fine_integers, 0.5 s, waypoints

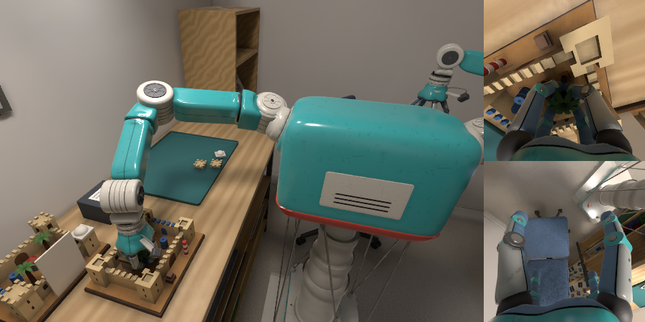R 344 -240 261, 0 0 -100, 0 100 0, 126, tips 0 -73 123, 72 0 123, 0 72 123, -72 0 123. L -333 501 65, 0 1 -100, -94 -35 0, 3, tips 0 8 124, 9 0 123, 0 -8 124, -8 0 123. Base. Camera -661 158 632, 81 22 -54, 27 -96 1
34413,-23969,26054,4,-31408,-14,12610,0,-7256,12322,7238,0,12328,0,7237,12328,-7238,0,12328,-33265,50091,6528,-25748,17878,170,259,0,751,12354,919,0,12324,0,-849,12410,-803,0,12328,0,0,0

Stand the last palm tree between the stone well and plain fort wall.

34415,-23959,26056,4,-31406,-13,12610,0,-7253,12323,7235,0,12329,0,7235,12329,-7235,0,12329,-33293,50106,6272,-25750,17881,178,930,0,1172,12370,1305,0,12374,0,-1249,12413,-1185,0,12366,-8,2,0
